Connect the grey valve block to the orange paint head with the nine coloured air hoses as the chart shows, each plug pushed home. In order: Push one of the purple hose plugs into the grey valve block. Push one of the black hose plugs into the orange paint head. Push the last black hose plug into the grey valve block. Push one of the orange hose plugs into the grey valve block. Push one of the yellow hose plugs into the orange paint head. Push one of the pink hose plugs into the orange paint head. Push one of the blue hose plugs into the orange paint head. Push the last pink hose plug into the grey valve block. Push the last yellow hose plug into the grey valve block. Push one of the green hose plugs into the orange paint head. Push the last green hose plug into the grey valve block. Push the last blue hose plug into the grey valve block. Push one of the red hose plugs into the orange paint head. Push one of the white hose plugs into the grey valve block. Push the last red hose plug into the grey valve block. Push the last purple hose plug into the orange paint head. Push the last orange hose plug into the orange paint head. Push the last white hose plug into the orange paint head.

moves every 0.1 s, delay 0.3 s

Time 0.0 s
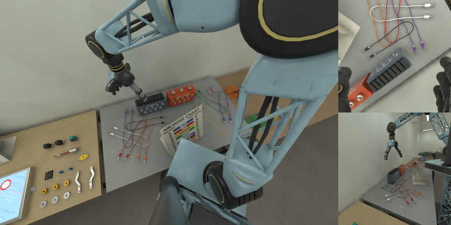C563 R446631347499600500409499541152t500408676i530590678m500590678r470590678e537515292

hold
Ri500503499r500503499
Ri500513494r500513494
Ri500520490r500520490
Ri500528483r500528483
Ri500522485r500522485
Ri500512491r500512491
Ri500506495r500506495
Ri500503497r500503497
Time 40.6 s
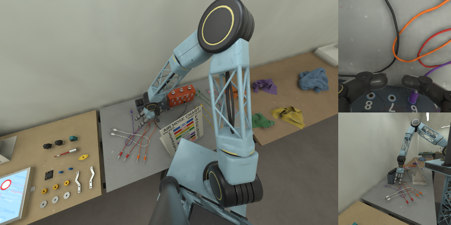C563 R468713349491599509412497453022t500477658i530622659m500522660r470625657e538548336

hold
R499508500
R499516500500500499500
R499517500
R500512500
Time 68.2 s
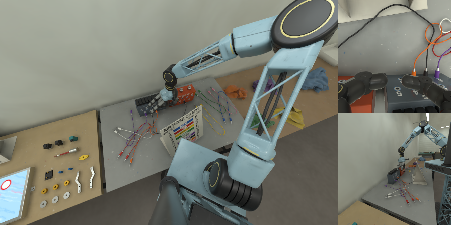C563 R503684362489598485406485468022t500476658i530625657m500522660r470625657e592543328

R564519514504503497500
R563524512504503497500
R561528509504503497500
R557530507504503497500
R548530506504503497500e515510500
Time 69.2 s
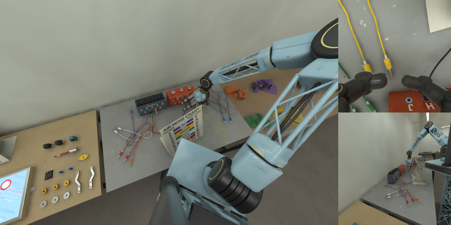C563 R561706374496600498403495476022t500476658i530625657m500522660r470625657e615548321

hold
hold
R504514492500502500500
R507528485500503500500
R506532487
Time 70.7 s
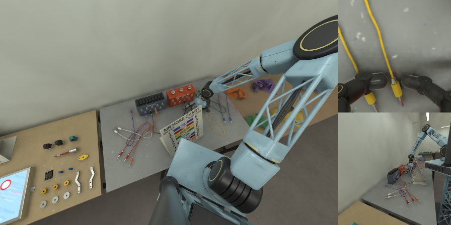C563 R565719370496600499402496478019t500478658i530625657m500520660r470625656e612553327

Rm500495500
Rt500504499m500495500
Rt500504499m500495500
Rt500504500m500495500
Rt500504500m500495500
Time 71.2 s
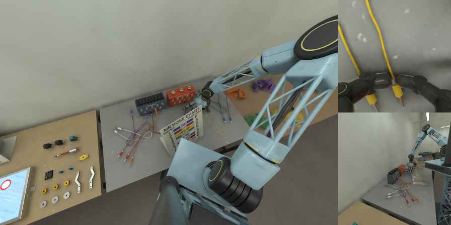C563 R565719370496600499402496478006t500483658i530625657m500513660r470625656e612553327

R500497500t500501499m500497499r500499501
R500492500t500503498i500498502m500494497r500496504
R498481498t500504497i500495504m500494496r500494505
R493471497499499499500i500493506m500493496r500493506
R479463498498496498500i500492506r500492506e494481486
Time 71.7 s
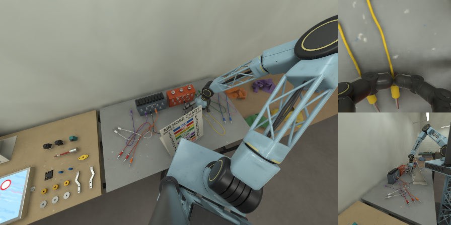C563 R565718369496600499402496478000t500486658i530624657m500509661r470624657e613552326

R463463499498492498500t500504498i500492506m500493496r500492506e487484493
R449475498497491498500t500505497i500492506m500492495r500492506
R442491495496491497500i500492505m500491495r500492505
R444510493496494497500t500506497i500492505m500490494r500492505
R452523492497496498500t500504498i500492505m500493496r500492505
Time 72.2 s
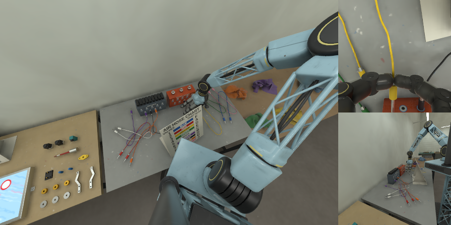C563 R551702369499600497405498470000t500486658i530613666m500508660r470613666e607544322

R468528493498498499500i500492505m500494497r500492505
R482525497m500493496r500492504
R492514500t500505497i500496502m500492495
Rm500491495r500496502
R500500500i500499500m500492495r500496501
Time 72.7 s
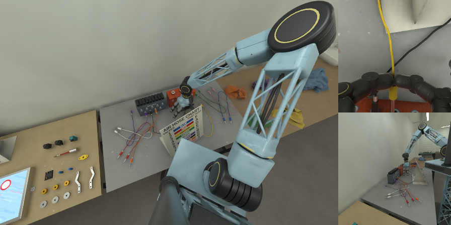C563 R531712365503600492407500463000t500486658i530601674m500508660r470600674e591551336

Rt500503498i500498500m500495497r500497501
Rt500503499i500499500r500501499
R500500501501501500500i500501499r500505498
R499501503i500503498r500506497
R498501505
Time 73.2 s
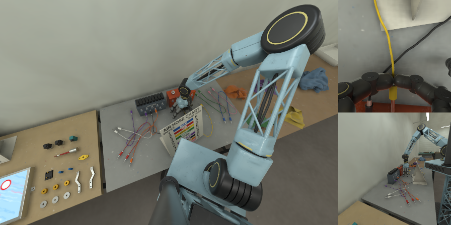C563 R530713365503600492407500463000t500486658i530598675m500508660r470595676e590552337

R498501507i500503499r500503498e504505502
R498499506501500501500
R498498506502499501500
R496495506505495502500
R495494506508492504500
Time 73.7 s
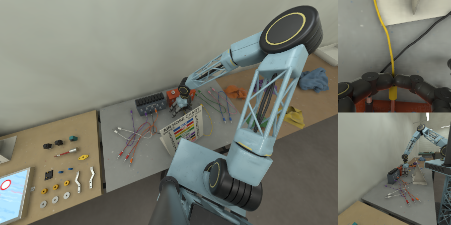C563 R529713368503600493407500464000t500486658i530602673m500508660r470601673e590553337

R496495506510491505500
R498498507510491505500t500504498
R497499509508492504500
R495500512505495503500t500505497i500498501m500493497r500498502
R494499514t500506496i500496502m500492496r500496503
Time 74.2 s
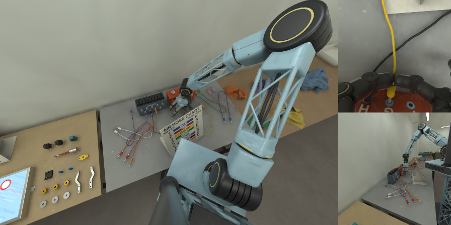C563 R527712371497600506412500453000t500485659i530602673m500509660r470602672e589548334

R493499517502499501500i500496502m500491496r500495503
R493499518t500507496i500496502m500490495r500495502
R495500513t500507495i500496501m500489494
Ri500497501r500498501
R497501509t500507495
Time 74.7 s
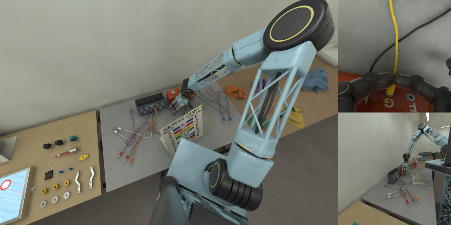C563 R526711376494599511413501450000t500485660i530598675m500509660r470597675e587548335

R498501504
R500501499
R501501498
R501501498
hold
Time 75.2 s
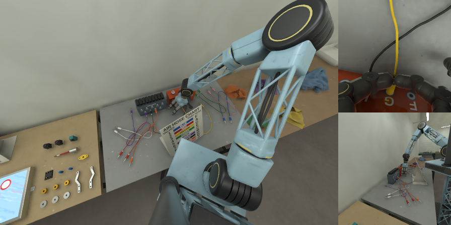C563 R526711376494599512414501450000t500485659i530595676m500509660r470595676e587547334

hold
Rt500504497m500495497
Rt500501500m500499500
Rt500499500m500501500
hold
Rt500498500m500502500
R501501500499500500500m500502500
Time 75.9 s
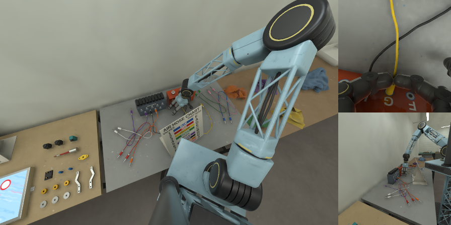C563 R526711375494599512414501449001t500485660i530595676m500509660r470595676e587547334

Rt500494500i500502499m500506500r500502499
Rt500490499i500515492m500509500r500515492
Rt500487499i500517491m500510500r500519489
Rt500488499i500516490r500522486
Rt500490500i500515489r500516489
Ri500513490r500510492
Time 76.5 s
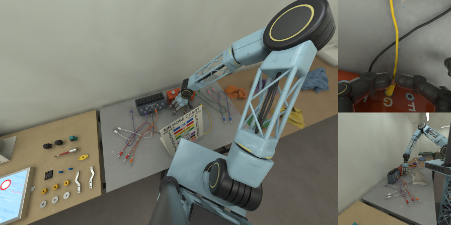C563 R526711375494599511414501449013t500480658i530603672m500516660r470603672e587547334

Rt500497501r500505495
Rr500504497
R502491497498502499500t500500502r500503497
R505474491494506498500t500501502i500501499r500505496e514489487
R511456490490508495500t500504501r500502498e523485479
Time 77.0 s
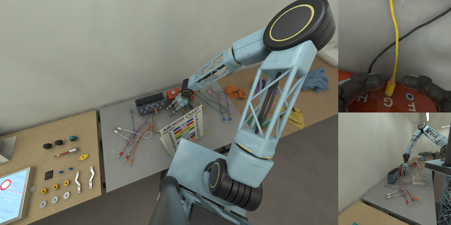C563 R526711375494599511414501449027t500471656i530623658m500521660r470620661e587547334

R518445495486508493500t500505500e527488478
R529449506486503493500e530495481
R543462517488497496500t500503500e533502487
R556478525492491498500e536508490
R561490528496488499500e537511491
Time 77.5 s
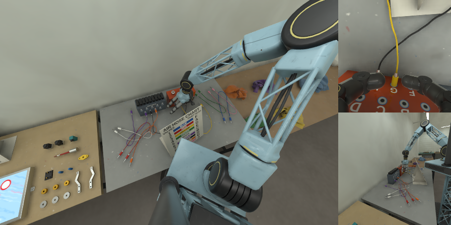C563 R531693372502600498409501458024t500474658i530624657m500521660r470624657e597541324

R562497529499487500500e536513490
R562499529501488501500e536513489
R562502531502489502500e535516490
R560505533503491502500e534519493
R555512537503495502500
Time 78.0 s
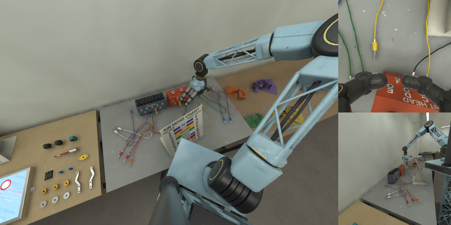C563 R560684385505599490418498442022t500476658i530624657m500521660r470624657e616547318

R548520541503501502500
R538530543503507503500
R527538543504512503500
R518539536504513502500e507537522
R510536527503511501500
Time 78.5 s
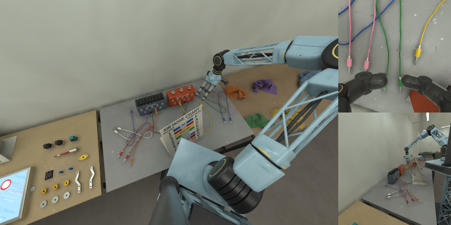C563 R588690403501600494423497436022t500476658i530624657m500521660r470624657e630561320

R504526515502507500500
R500512506
R499502501
hold
hold
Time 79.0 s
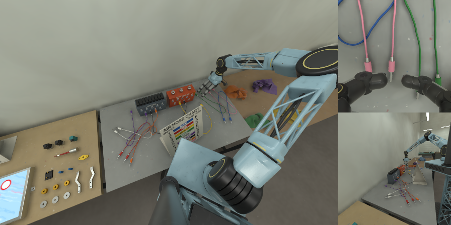C563 R595707417497600497414496449022t500476658i530624657m500521660r470624657e632575328

hold
R506514492
R512528485
R511533486
R505525493
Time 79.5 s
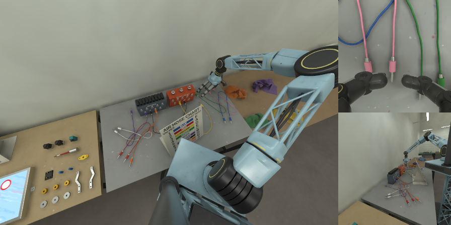C563 R595707417497600498414497450022t500476658i530624657m500521660r470624657e632575328

R500514499501500500500
hold
hold
hold
hold
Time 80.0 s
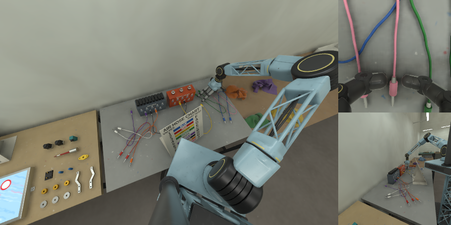C563 R599720413497600499414497450022t500476658i530624657m500521660r470624657e634579329

hold
R500500499t500502500m500497500
R500500498t500504500m500495500
Rt500504500m500495500
Rt500504500m500495500
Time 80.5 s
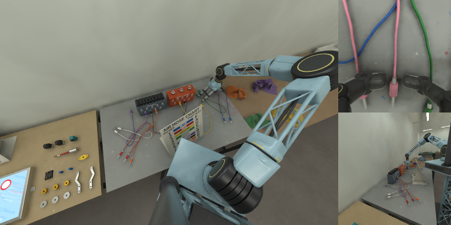C563 R599720413497600499414497450022t500476658i530624657m500521660r470624657e634579329

Rt500504500m500495500
Rt500504500m500495500
R500500499t500504499m500494499
Rt500504499m500494499
Rt500505499m500495500
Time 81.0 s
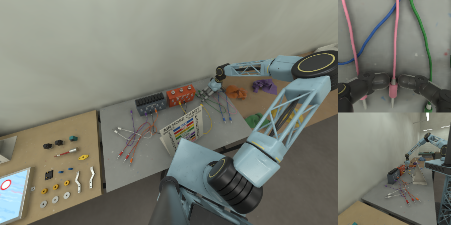C563 R599720412497600499414497450010t500481659i530624657m500514660r470624657e635579329

Rt500500499m500499500
R500497500t500501499i500498501m500497498r500498501
R500492499t500503497i500493506m500493495r500493506
R499481494t500504497i500493506m500492495r500493506e503488490
R498471486499501501500t500505497i500492506r500492506
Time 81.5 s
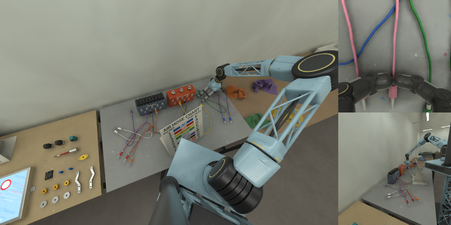C563 R599720412497600499414497450002t500484658i530624657m500509661r470624657e635578328

R493461473497502501500t500505498i500492506m500492496r500492506
R487457461496503501500t500506497i500492506r500492506
R480458454495503502500i500492505m500491495r500492505
R478461450495504502500i500492505r500492505e498463469
R473466450494504502500i500492505r500492505
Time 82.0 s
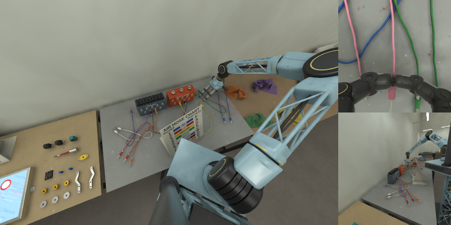C563 R597706404496600497413495451000t500485657i530613666m500508660r470613666e635565319

R467470451493504503500i500492505r500492505
R457478456493504503500i500492504r500492504
R448486465493505503500
R440494478493505504500i500496502r500496502
R437502489493505505500i500497501r500497501e485509525
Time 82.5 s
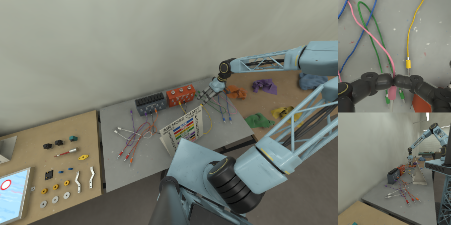C563 R583688380493599490410489458000t500485657i530601673m500508660r470602673e630547306

R445520497495504506500e492523533
R457539501498503507500e498533535
R474551502501501507500e504538532
R488552501502500506500
R497544500
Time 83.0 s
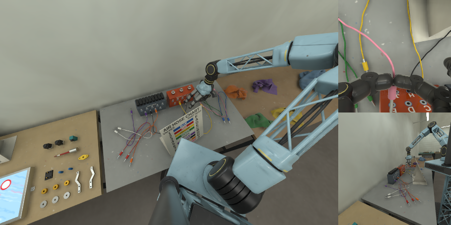C563 R555691372485597481408480467000t500485657i530595676m500508660r470595676e624552318

R499533500501499502500
R499518501
R500506500
hold
hold
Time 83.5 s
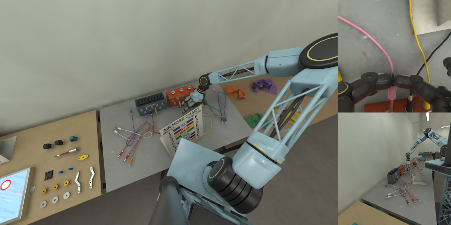C563 R549712372479596482410474466000t500485657i530595676m500508660r470595676e625566328

R500500503500499501500
R500500506500498503500
R499500507
R499500507500499501500
R497499506501499500500
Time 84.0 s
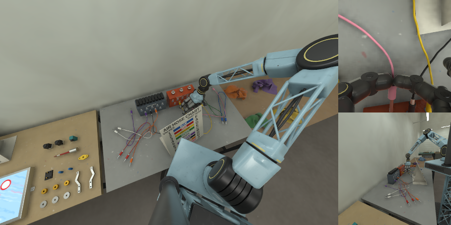C563 R549713373478596483410473465000t500485657i530595676m500508660r470595676e627567328

R498498506503499501500
R498496506508498504500
R498496506513497506500
R498497506515496507500
R497498507515496508500
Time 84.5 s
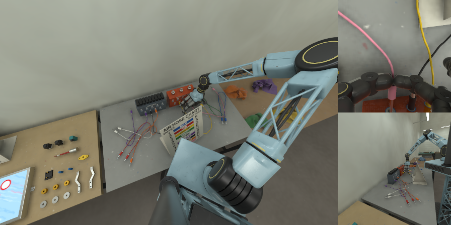C563 R549713376476596485412472462000t500485657i530595676m500508660r470595676e628568327

R497498510512497507500
R496498512509498505500
R495499513
R494499515
R494499515
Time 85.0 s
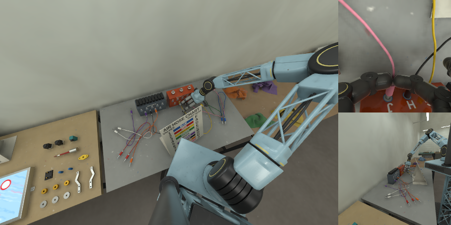C563 R547712380465594504418472451000t500484659i530595676m500508659r470595676e633566322

R496498510
R497498509
R497498508
R499498504
R500498500
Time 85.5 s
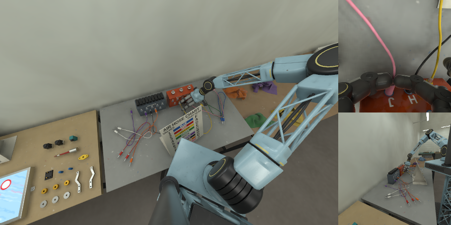C563 R546712383464593506418472450000t500484659i530595676m500508659r470595676e633567323

R501498499
hold
hold
R500499500t500506496i500503499m500493496r500503499
Rt500500498i500513493m500501499r500513493
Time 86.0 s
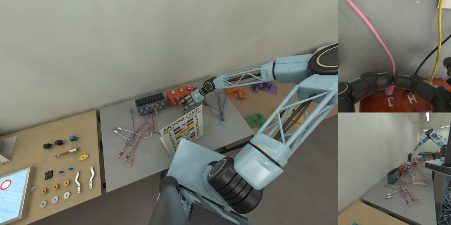C563 R546712382464593507418472450000t500484659i530595676m500508659r470595676e633567322

Rt500494500i500521488m500510501r500521488
Rt500492501i500526483m500514501r500526483
Rt500492500
hold
Rt500498499i500503497m500502500r500503497
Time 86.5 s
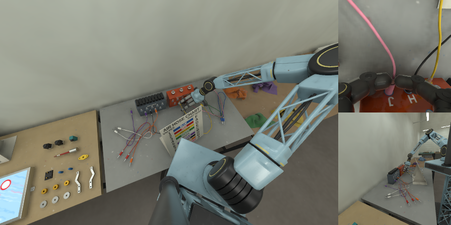C563 R546711383464593507418472450012t500480659i530615665m500515660r470615665e633567322

hold
Ri500502498
Rr500503497
R501491496496502498500r500504496
R504474490490504494500e493483493
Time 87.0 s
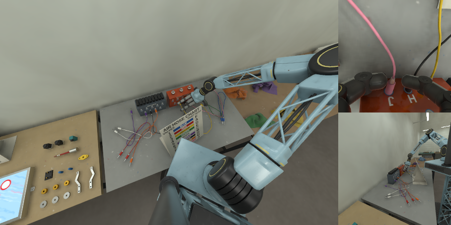C563 R546711383464593507418472450022t500476658i530622659m500522660r470622660e633567322

R508456488484507490500e486472490
R513445490481510487500i500503497r500503497e480466489
R524447497483513487500
R540459502488514490500
R555475506494515492500
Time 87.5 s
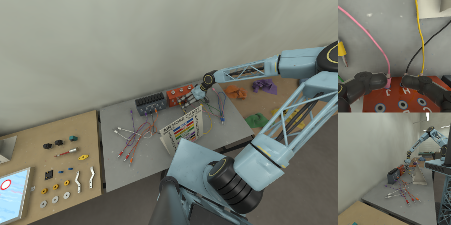C563 R550696378475597492411474463022t500476658i530623659m500522660r470622660e628556318

R564488508499515494500
R565497508502516495500
R566502507503516496500r500503497
R565507507504516495500e513497481
R564513507504516494500
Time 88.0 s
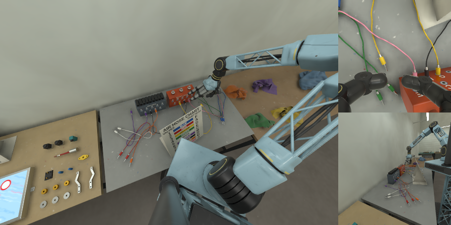C563 R576684381484598489402483490022t500476658i530622659m500522660r470621660e629546306

R562519508503515494500r500503497
R560524507503515495500
R556529507503515495500
R552531506503514495500r500503497
R543531505502511495500
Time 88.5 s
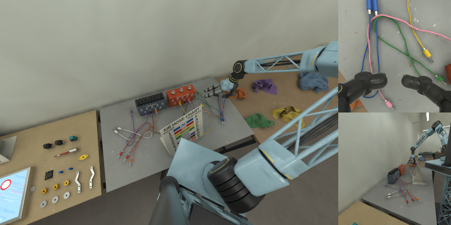C563 R609692384490599497402491517022t500476658i530622659m500522660r470619662e636548300

R532528504502508496500r500503497
R518521503501505497500r500503497
R507510501
hold
hold
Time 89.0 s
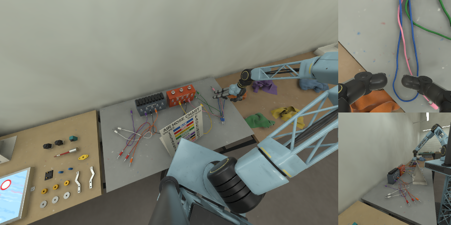C563 R629706387496600501406496535022t500476658i530622659m500522660r470617664e639555304

Rr500506495
R497505503
R491512508
R489518510r500505496e500514514
R491518508r500505496
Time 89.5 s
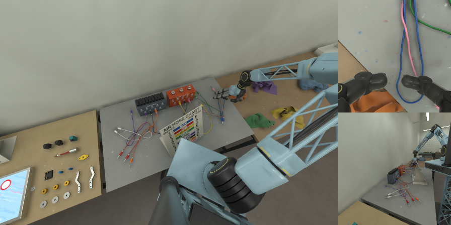C563 R629707387497600501406497535022t500476658i530622659m500522660r470617664e639555306

R497513504r500505496
Rr500504496
hold
hold
hold
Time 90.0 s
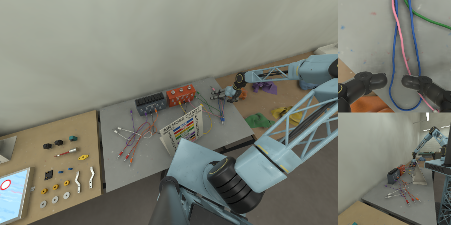C563 R626714390497600501406497535022t500476658i530622659m500522660r470623659e639560311

R499509500
R499516500500499500500
R500517500
R500511500
R500506499
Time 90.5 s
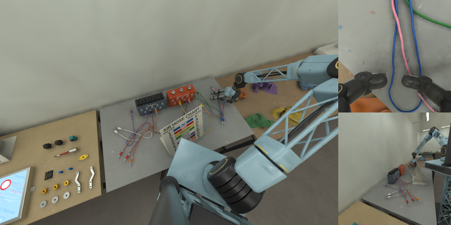C563 R625717390497600501406497534022t500476658i530622659m500522660r470624657e639562312

hold
hold
R500502499i500502498
R500501499t500503501m500497501
Rt500504501m500496501
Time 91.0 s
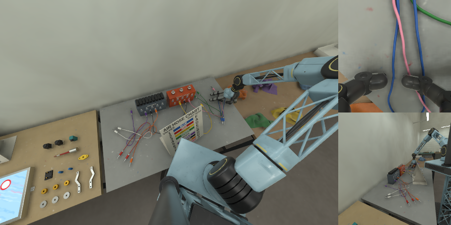C563 R626720391497600501406497534022t500476657i530622659m500522659r470624657e639564314

Rt500504500i500503497m500496500
R500501500t500504500m500495500
Rt500503500m500495500
Rt500503500m500495500
Rt500503500m500495500
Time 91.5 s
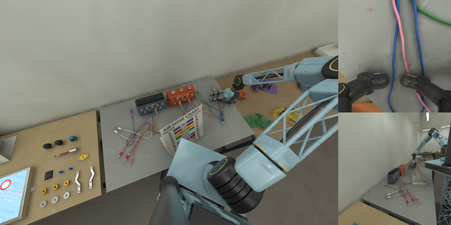C563 R625720390497600501406497534015t500480658i530621660m500518660r470624657e639564313

Rt500504500m500495500
Rm500495500
Rt500504500m500495500
Rt500504500m500495500
R500500499t500504500m500495500
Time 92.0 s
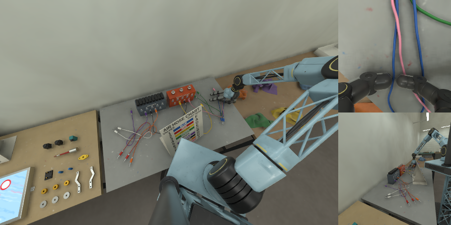C563 R625720391497600501406497534004t500484658i530621661m500512660r470624657e639564314

Rt500504500m500496500
R501499499t500504500m500495500
R501499500t500505500m500495500
R500497500t500505499m500500499
R500496502t500502498m500496498
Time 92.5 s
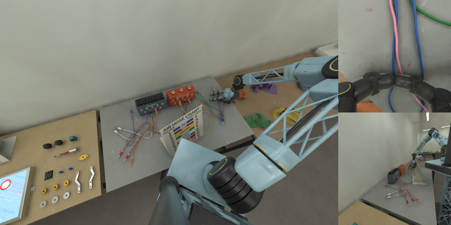C563 R625719390497600501406497534000t500488659i530621661m500508661r470624657e639563313

R499493512t500505496i500501499m500492495r500496504
R499491525t500506495i500497502m500488493r500493506
R498491536500499500500t500507495i500494505m500487493r500493506
R497493541500498500500i500493505r500492506
R497494543i500495503m500488493r500492506
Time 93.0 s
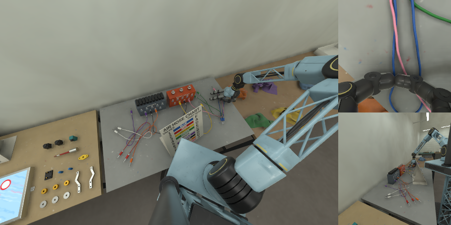C563 R625717395497600501406497534000t500489659i530618663m500508661r470622660e638564315

R497496541501498500500i500496503r500492506
R497498536i500493504r500492505e497519516
R497499527i500493504r500492505
R499500515i500496502r500492505
Ri500496502r500492504
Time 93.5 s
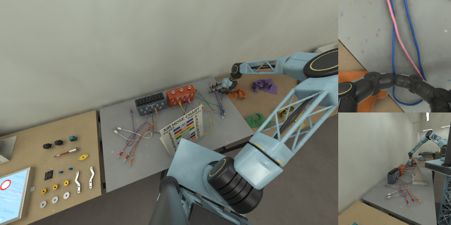C563 R624714415497600501405496531000t500489659i530609669m500507661r470610669e636573324

Ri500495503r500494503
Rr500496502
Ri500496502r500496502
Ri500499500
Ri500499500
